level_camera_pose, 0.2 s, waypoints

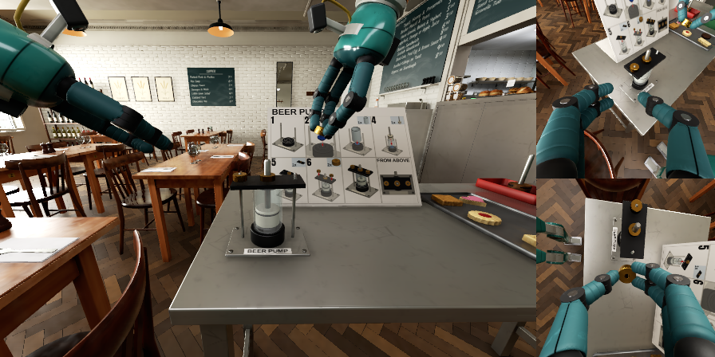R 91 11 315, -32 94 10, -13 -15 98, 15, tips 0 -17 145, 12 16 146, -12 16 146. L -155 27 263, 55 60 59, 73 -1 -68, 33, tips 0 26 145, 12 -25 146, -12 -24 146. Base. Head 0 17. Camera 1085, 0 30 95, 100 0 0
R523503329468594510487485598015t500500500i500500500m500500500 L461507316555560559573499432033t500500500i500500500m500500500 B500500500 E500500

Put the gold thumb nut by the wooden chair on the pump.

R515503334494600501448496585001t500511496i500491497m500491497 L461507316555560558573499432033 B499500500
